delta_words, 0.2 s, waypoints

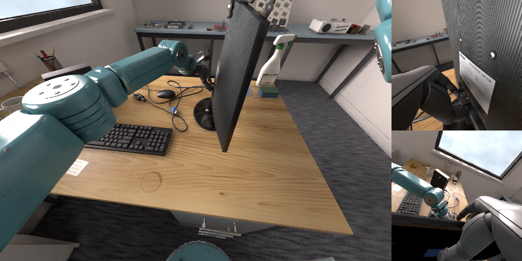R 125 54 427, -17 97 -18, -81 -3 59, 49, tips 15 3 125, 15 91 125, 6 43 75. L 61 296 516, 52 85 -3, -12 3 -99, 15, tips 15 -26 125, 15 -69 125, 6 -42 72. Base. Camera 440, 0 75 66, 100 0 0

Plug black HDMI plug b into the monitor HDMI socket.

R right 6 up 12 tipnear 2 tipright 1 open 1t501500500i500500500m500500501 L left 13 up 12 away 2 ccw 1 open 1t500500500i499500500m500499502 B500500500
